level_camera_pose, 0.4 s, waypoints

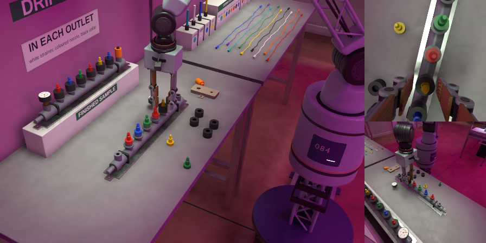R -40 827 1250, 0 100 0, -93 0 36, 48. Base. Camera 919, 2 59 81, 100 -4 0
R490707563500600500407500536048 B500500500

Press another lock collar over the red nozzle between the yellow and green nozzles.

R495694565500600500407500536051
